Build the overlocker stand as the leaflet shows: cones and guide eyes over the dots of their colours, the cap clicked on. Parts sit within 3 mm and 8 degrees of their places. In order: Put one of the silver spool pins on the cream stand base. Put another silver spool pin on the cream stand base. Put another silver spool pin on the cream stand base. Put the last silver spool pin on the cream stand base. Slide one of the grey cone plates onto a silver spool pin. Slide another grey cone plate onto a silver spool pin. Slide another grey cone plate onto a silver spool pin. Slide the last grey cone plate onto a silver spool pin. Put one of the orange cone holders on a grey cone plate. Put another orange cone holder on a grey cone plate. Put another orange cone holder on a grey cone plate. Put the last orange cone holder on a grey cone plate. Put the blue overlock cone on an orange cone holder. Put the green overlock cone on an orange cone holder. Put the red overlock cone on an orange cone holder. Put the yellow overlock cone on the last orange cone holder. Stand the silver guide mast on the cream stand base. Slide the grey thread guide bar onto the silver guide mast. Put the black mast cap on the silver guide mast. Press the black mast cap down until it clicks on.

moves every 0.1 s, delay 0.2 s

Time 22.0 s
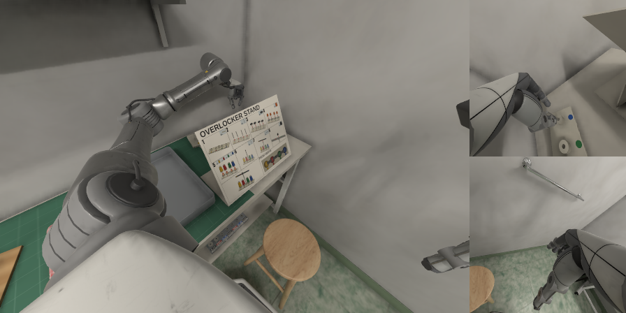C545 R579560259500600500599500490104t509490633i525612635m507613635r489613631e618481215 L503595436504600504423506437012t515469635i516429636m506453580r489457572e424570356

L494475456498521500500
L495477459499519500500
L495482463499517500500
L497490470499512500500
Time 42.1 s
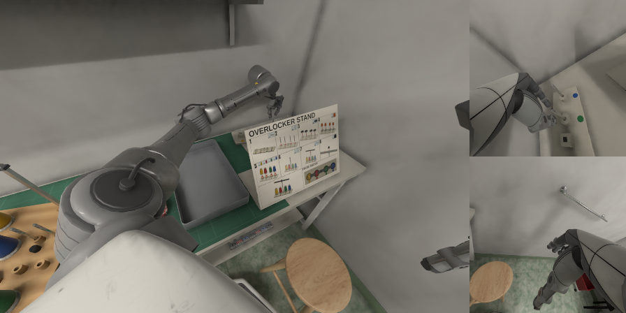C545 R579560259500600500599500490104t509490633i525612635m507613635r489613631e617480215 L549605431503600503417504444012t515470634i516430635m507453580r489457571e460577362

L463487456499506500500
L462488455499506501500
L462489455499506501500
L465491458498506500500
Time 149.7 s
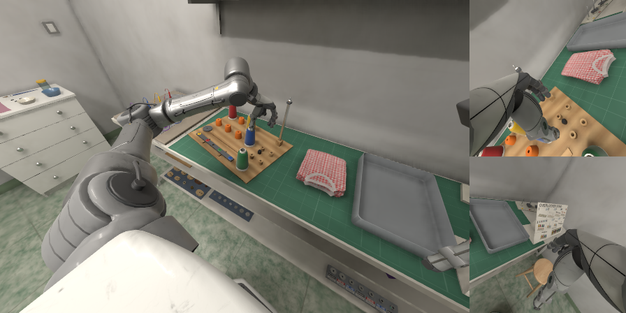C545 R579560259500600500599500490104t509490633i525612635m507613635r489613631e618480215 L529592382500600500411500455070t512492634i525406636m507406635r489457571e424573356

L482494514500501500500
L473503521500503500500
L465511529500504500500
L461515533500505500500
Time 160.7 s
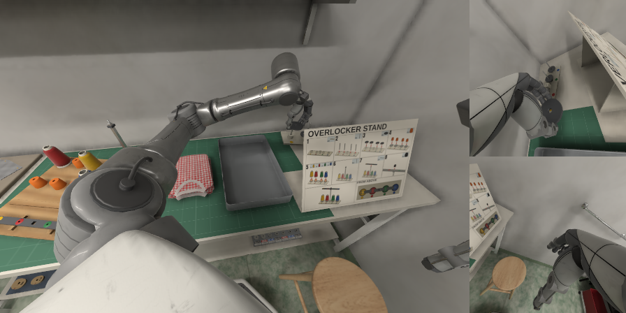C545 R579560259500600500599500490104t509490633i525612635m507613635r489613631e617480215 L562589382500600501415500448050t513483634i526416635m507418635r489453560e460575363

L501496501t500485498
L502491505t500485498m500508498
L506492514500499500500t500485498
L510499525500497500500t500485498
L515508536500495500500t500485498
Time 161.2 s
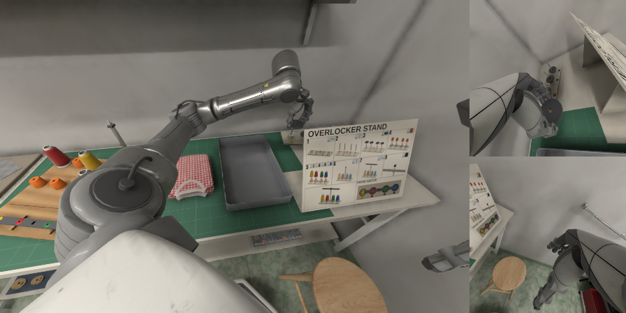C545 R579560259500600500599500490104t509490633i525612635m507613635r489613631e618480215 L563587385500600500415500448050t513483634i526416635m507418635r489453560e462573364

L518514544500494500500t500485498
L519517548501494499500t500485498
L519519549501494499500t500485498
L518521547501494499500t500485498
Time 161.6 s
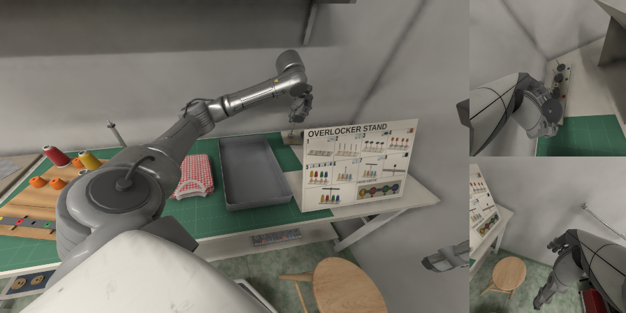C545 R579560259500600500599500490104t509490633i525612635m507613635r489613631e617480215 L570593402499600499419499441050t513483634i526416635m507418635r489453560e471573363

L517524544501494499500t500485498
L513525534502495500500t500485498
L508525520t500485498
L504519509t500485498
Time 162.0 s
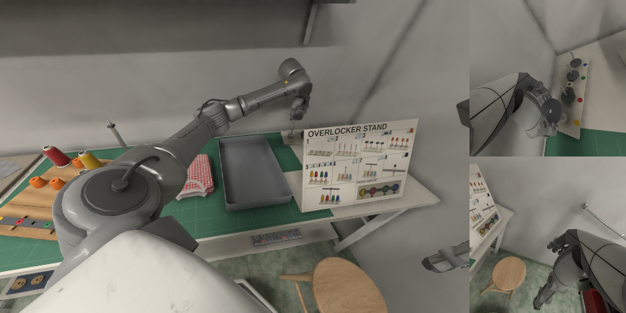C545 R579560259500600500599500490104t509490633i525612635m507613635r489613631e617480215 L577603420499600498424498435050t513483634i526416635m507418635r489453560e484572361

L501511502t500485498
L500503499501500499500t500485498
Lt500485498
Lt500485498
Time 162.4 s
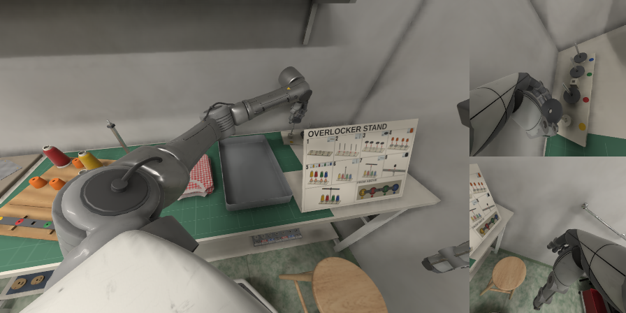C545 R579560259500600500599500490104t509490633i525612635m507613635r489613631e617480215 L578608423500600500424499435050t513483634i526416635m507418635r489453560e486575360

Lt500485498
Lt500485498
Lt500485498
Lt500485498
Lt500485498
L499498498t500485498
Lt500485498
Lt500485498
Lt500485498
Lt500485498
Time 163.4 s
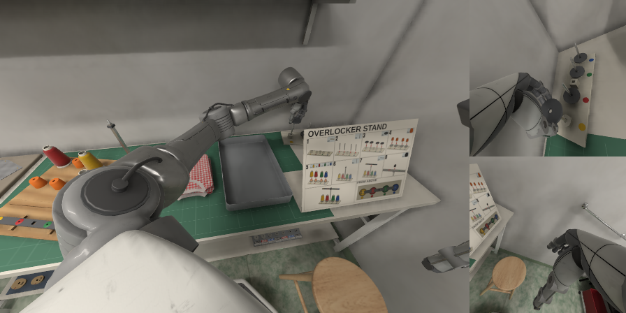C545 R579560259500600500599500490104t509490633i525612635m507613635r489613631e617480215 L578608423500600500424500435050t513483634i526416635m507418635r489453560e485575360

L499500499t500485498
L499501499t500485498
L499503499t500485498
L499504499t500485498
L499505499t500485498
L500505499t500485498
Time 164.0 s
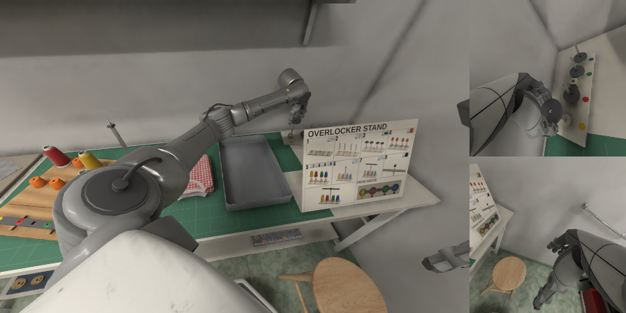C545 R579560259500600500599500490104t509490633i525612635m507613635r489613631e617480215 L578610423500600500424500435050t513483634i526416635m507418635r489453560e485576360

L500505498t500485498
L499504498t500485498
L499502499t500485498
Lt500485498i500507500
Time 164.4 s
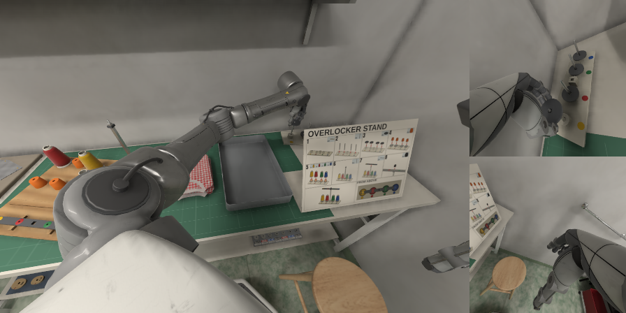C545 R579560259500600500599500490104t509490633i525612635m507613635r489613631e617480215 L578612423500600500424500435050t513483634i526416635m507418635r489453560e485577359

Lt500485498
Lt500485498
L500500498t500485498m499508498
L499504498t500485498
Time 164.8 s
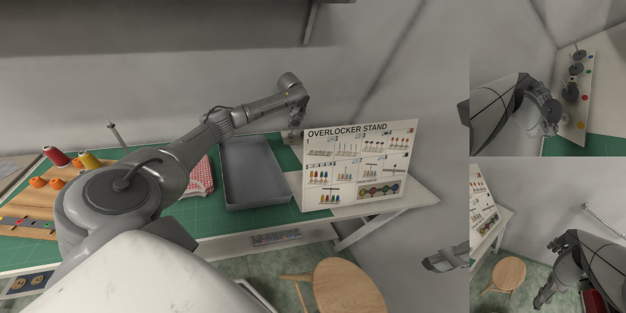C545 R579560259500600500599500490104t509490633i525612635m507613635r489613631e617480215 L578612423500600500424500435050t513483634i527416636m507418635r489453560e485577359

L499510499t501485498
L500518499t501485498
L500524499t501485498
L500527499t501485498
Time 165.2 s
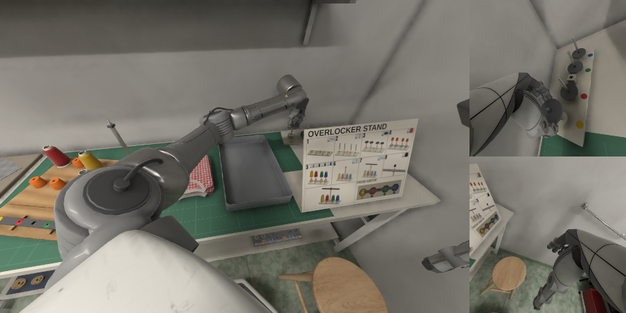C545 R579560259500600500599500490104t509490633i525612635m507613635r489613631e617480215 L578617423500600500424500435050t513483634i527416636m506418635r489453560e486579359

L499526499t501485498
L500520498t501485498i498507499e503506497
L499513499t500489498i499506499m500506498
L499506499t500496500i500502500m500502500
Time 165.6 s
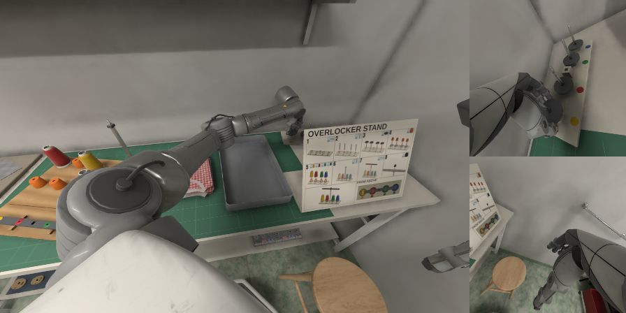C545 R579560259500600500599500490104t509490633i525612635m507613635r489613631e617480215 L578628423500600500424500435050t513483634i526416636m506418635r489453560e486584357

L499503498t500501500i501500500m500499500
Li500499500
Li500499500m500499500
Lt500501500i500499500m500499500
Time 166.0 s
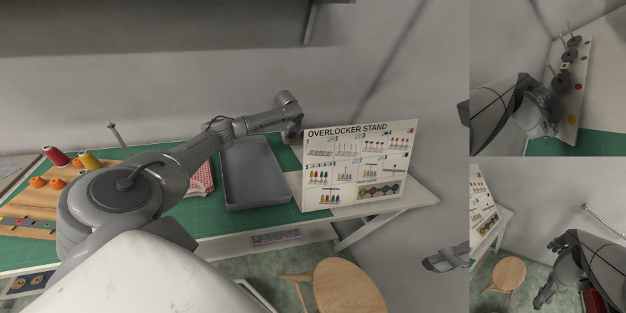C545 R579560259500600500599500490104t509490633i525612635m507613635r489613631e617480215 L578630423500600500424500435053t513485634i527415636m506417636r489453560e486585357

Lt500503500i500497500m500497500
Lt499507500i500493500m500492500r500502503
Lt499505500i499494500r500503507
Lt500502500i499497500r500503507
L500497499t501496500i499502500m500503500r500502508
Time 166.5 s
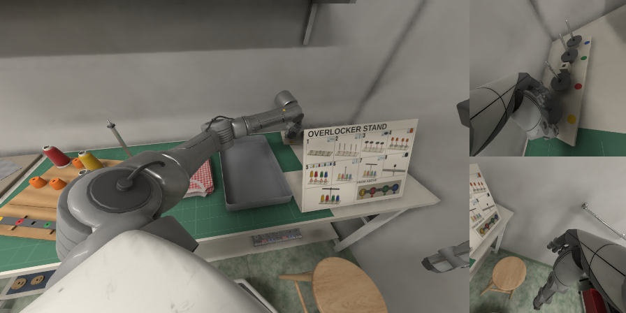C545 R579560259500600500599500490104t509490633i525612635m507613635r489613631e617480215 L578630423500600500424500435063t512489634i526410636m506411636r489454562e486585357

L500490499t501494500i500505500m500505500
L499481498t501494500m500505500r500500503
L498468496t501495500i500505500m500505500
L496458493500501500500t501496500i500505500m500504500
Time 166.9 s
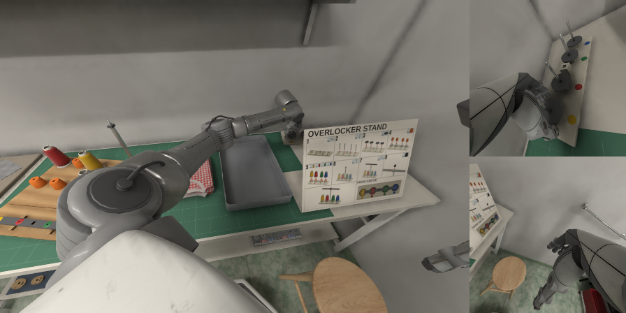C545 R579560259500600500599500490104t509490633i525612635m507613635r489613631e617480215 L578628423500600500424500435058t513486634i526412636m506413636r489457571e485583357

L494452486500504500500t500501500i500501500m500501500
L491451479500507500500t500495499i500503499m500503499r500500499
L488457469500512500500t500499500i500502500m500501500r500500501
L485465463500516501500r500500501
